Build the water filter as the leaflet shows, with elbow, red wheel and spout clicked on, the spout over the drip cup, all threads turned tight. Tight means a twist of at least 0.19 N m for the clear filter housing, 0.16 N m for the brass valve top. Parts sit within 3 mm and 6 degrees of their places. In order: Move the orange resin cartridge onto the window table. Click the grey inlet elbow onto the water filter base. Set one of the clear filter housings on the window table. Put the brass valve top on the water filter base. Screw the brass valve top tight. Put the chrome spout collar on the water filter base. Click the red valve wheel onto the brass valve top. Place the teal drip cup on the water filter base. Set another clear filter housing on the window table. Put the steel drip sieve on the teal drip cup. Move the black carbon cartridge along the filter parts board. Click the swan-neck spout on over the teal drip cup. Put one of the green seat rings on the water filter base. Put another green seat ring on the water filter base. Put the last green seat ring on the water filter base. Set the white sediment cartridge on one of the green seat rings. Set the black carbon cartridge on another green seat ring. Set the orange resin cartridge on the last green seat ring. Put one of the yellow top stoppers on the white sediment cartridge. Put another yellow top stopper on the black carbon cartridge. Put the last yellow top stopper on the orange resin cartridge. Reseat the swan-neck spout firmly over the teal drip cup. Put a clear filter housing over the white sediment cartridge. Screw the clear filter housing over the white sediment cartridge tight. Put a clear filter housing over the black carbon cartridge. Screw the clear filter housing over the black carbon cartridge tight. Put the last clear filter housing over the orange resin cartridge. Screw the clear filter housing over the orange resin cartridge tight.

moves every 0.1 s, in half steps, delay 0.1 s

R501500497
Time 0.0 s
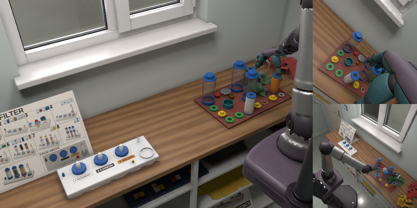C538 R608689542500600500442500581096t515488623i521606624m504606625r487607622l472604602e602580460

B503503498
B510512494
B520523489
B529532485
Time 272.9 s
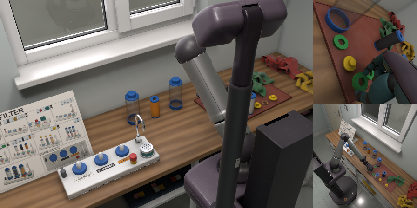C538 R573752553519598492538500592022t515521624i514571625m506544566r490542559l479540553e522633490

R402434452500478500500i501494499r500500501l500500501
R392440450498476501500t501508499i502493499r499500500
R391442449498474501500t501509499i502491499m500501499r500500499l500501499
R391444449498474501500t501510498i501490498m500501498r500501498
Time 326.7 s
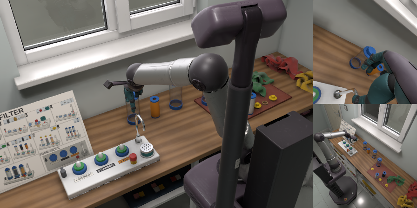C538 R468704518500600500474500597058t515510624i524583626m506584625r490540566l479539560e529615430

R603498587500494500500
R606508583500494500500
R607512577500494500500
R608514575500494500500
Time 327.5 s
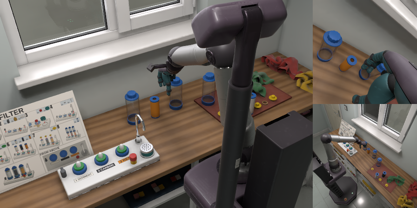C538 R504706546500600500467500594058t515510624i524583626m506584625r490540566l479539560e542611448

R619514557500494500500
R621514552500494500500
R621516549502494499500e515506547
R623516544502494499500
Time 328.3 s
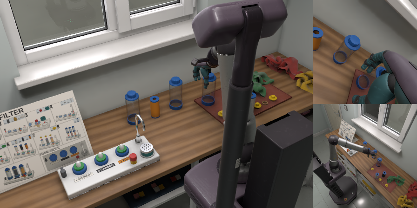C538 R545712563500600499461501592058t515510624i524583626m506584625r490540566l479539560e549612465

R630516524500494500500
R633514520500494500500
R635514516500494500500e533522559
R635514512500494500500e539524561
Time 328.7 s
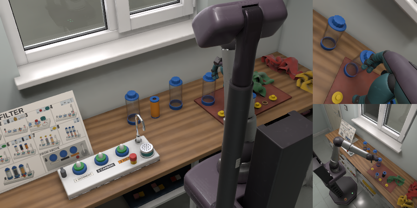C538 R567715568500600499458501591058t515510624i524583626m506584625r490540566l479539560e554615475

R633516508502494499500e542528559
R630518503503494501500
R617522501
R598528498500496500500
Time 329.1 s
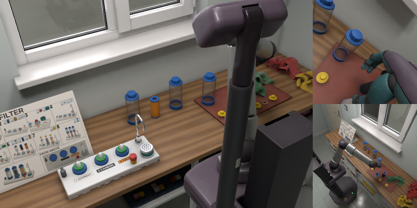C538 R590718570500600500454500589058t515510624i524583626m506584625r490540566l479539560e561619485

R572530498
R549530498
R530522497
hold
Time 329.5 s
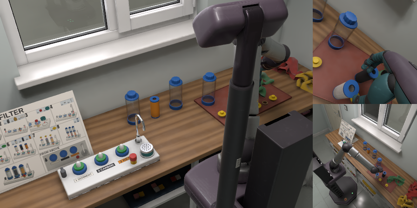C538 R602723570500600500453500588058t515510624i524583626m506584625r490540566l479539560e568624492

hold
hold
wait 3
R498498497
hold
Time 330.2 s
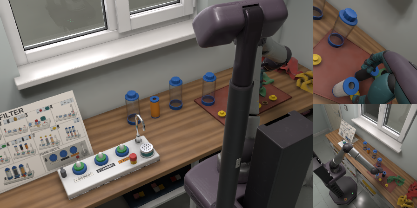C538 R603724570500600500453500588058t515510624i524583626m506584625r490540566l479539560e569625493

hold
hold
R500512496
R500526496501498502500
R500542496
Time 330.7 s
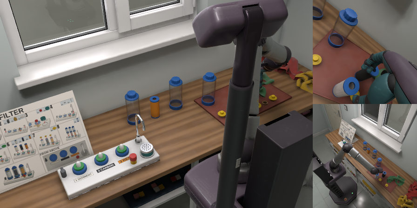C538 R603724570500600500453500588058t515510624i524583626m506584625r490540566l479539560e569625493

R500552496
R500554496
R501552497
R499542498
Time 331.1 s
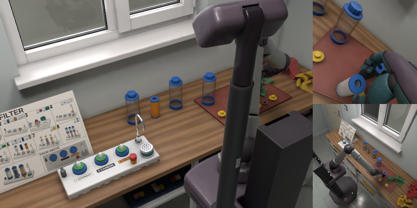C538 R603733569499600500452500588058t515510624i524583626m506584625r490540566l479539560e572627496

R499532498
hold
hold
R501500497
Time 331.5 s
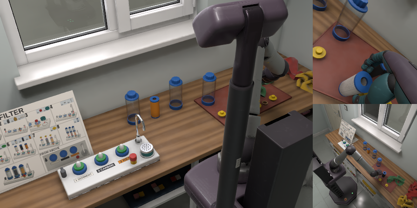C538 R603739570499600500452500588058t515510624i524583626m506584625r490540566l479539560e574630499

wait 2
Rt500505500i500496500m500495500
hold
Ri500496500m500495500
Rt500504500i500495500m500495500
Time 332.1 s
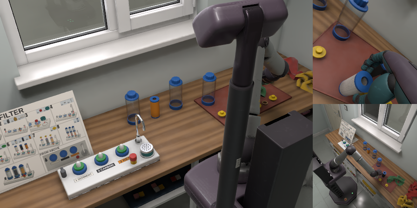C538 R603739570499600500452500588052t515513625i524580626m506580626r490540566l479539560e574630499

Rt500504500i500495500m500495500
Rt500504500i500494500m500495500
Rt499504500i500494500m500495500
Rt499499500i500493500m500499500
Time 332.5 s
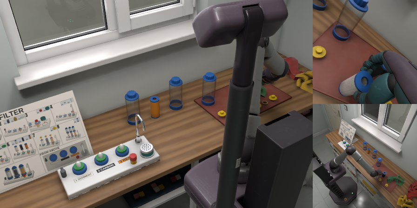C538 R603739570499600500452500588042t515517625i524574626m506574626r490540566l479539560e574630499

Rt500503499i500498499m500498499
Rt501508499i499497499m500497499r500500498l500500498
Rt502513498i499497499m500496499r500500497
Rt501509499i499497499m500497499l501500497
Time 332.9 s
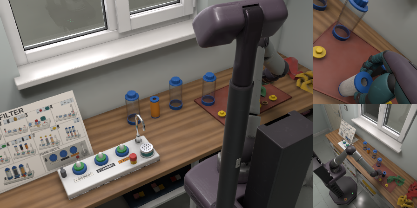C538 R603739570499600500452500588041t515517624i524572626m506573625r490540566l479539559e574630499

Rt501509499i500495499m500495499r500500497
Rr500500497l501500498
Rl500500498
Rt501510499r500500497l500500498
Rl500500498
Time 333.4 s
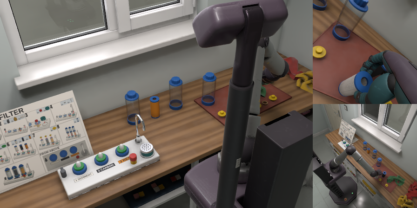C538 R603739570499600500452500588040t515518624i524573625m506572625r490540561l479540555e574630499

Ri499495499r500501497l500501498
R498496497t500511498l500501498
R495480496r500501498l500501498e484490493
R488460491l500501498
R471438484t501511498i499494499m500494498r499501498
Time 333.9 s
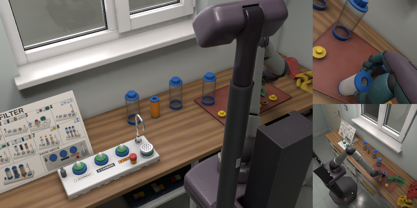C538 R602738569499600500452500588039t515518624i524573625m506573625r490541557l479541552e572629498

R449426474
R422428463r499501499
R400436453t501512498r500501499
R390446447
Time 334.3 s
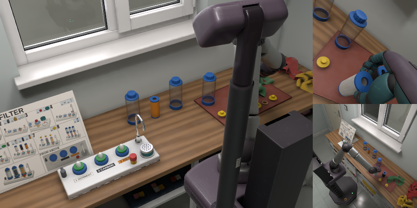C538 R593726565499600500452500588039t516518624i524573625m507572625r490542556l478541551e565620486

R384450444r500501500
R384452444
R383452442
R384452444
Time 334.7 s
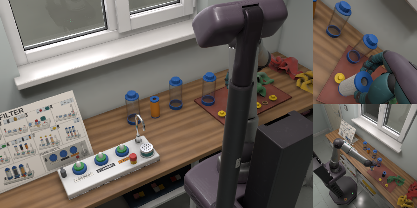C538 R575719557500600500452500588039t516518624i524573625m507572625r490543556l478541551e559614473

R384452444
R384452444498500501500
R384452444
R385452445
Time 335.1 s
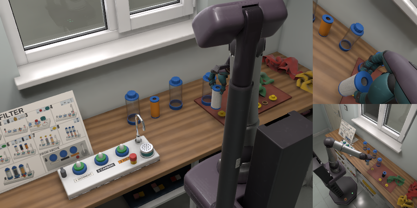C538 R555711547500600500452500588039t516518624i524573625m507572625r490543556l478541551e558609453

R385452445
R383452446
R383452446
R383452446
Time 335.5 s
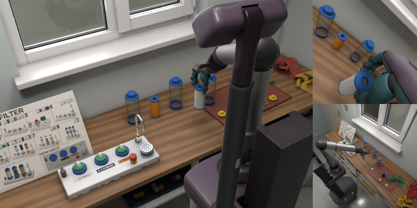C538 R535703537500600500452500588039t516518624i524573625m507572625r490543556l478541551e562609439

R385452445498500501500
R385452445
R385452445
R384454444498502501500
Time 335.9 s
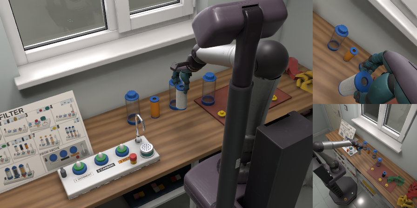C538 R515694528500600499452500588039t516518624i524573625m507572625r490543556l478541551e566609432

R384454444
R382456445
R382462445
R379472444
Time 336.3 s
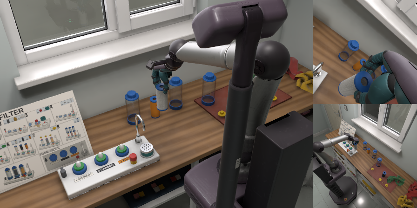C538 R495687518500600499453501588039t516518624i524573625m507572625r490543556l478541551e566609432

R379482444498500501500
R378494442
R379504444
R381518443
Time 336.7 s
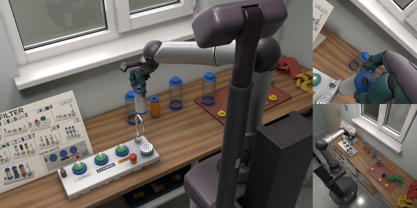C538 R474683509500600498453501588039t516518624i524573625m507572625r490543556l478541551e562609440

R382532445
R386548444
R390556447
R393560448
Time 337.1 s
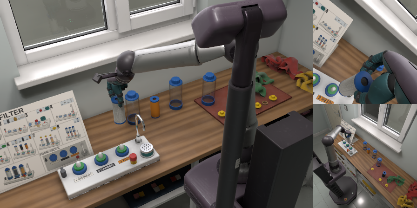C538 R450689498500600498453502588039t516518624i524573625m507572625r490543556l478541551e546611457

R393562448
R393562448
R394562449
R398562449
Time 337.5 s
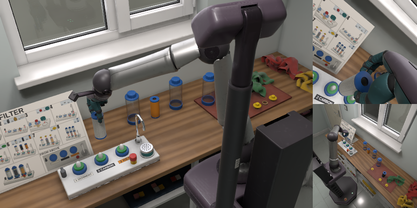C538 R434699490500600498453502588039t516518624i524573625m507572625r490543556l478541551e533615463

R406562454499500503500
R423560461
R440556470
R461546479
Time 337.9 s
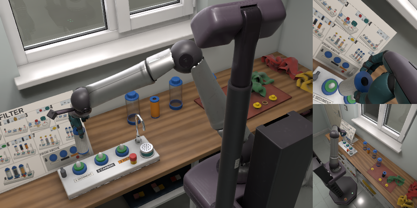C538 R415711481499600497453502588039t516518624i524573625m507572625r490543556l478541551e512626465

R476536486
R489522492
hold
hold
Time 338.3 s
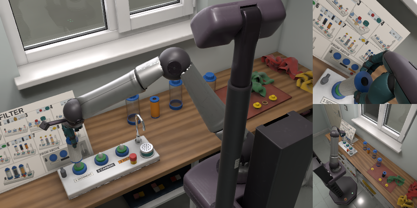C538 R411717479499600497453502588039t516518624i524573625m507572625r490543556l478541551e508629464

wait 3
R504496500
R507496501
hold
hold
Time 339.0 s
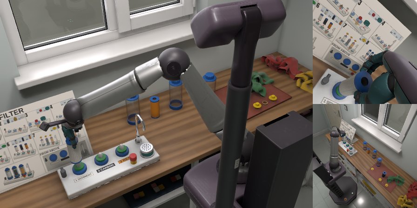C538 R411717479499600497453502588039t516518624i524573625m507572625r490543556l478541551e508629464

hold
R502510499501500497500
R501524497
R501536497
